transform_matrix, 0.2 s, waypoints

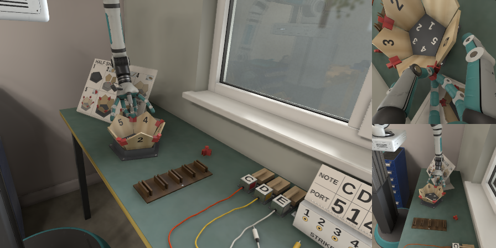R 461 62 94, -3 -51 -86, 29 82 -50, 5, tips 0 -12 146, 89 -29 145, 5 8 144, -4 8 144, -89 -29 145. Base. Camera 50 -834 486, 58 71 -40, 79 -61 7
matrix: -0.956 0.291 -0.028 0.461 0.263 0.816 -0.514 0.062 -0.126 -0.499 -0.857 0.094; gripper: 0.005; thumb: 0.000 -0.012 0.146; index: 0.089 -0.029 0.145; middle: 0.005 0.008 0.144; ring: -0.004 0.008 0.144; little: -0.089 -0.029 0.145
base: 0.000 0.000 0.000

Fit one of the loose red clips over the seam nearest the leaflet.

matrix: -0.956 0.293 -0.030 0.455 0.268 0.824 -0.500 0.057 -0.122 -0.486 -0.865 0.078; gripper: 0.011; thumb: 0.000 0.016 0.125; middle: -0.007 -0.010 0.129; ring: 0.007 -0.009 0.129
base: 0.000 0.000 -0.001
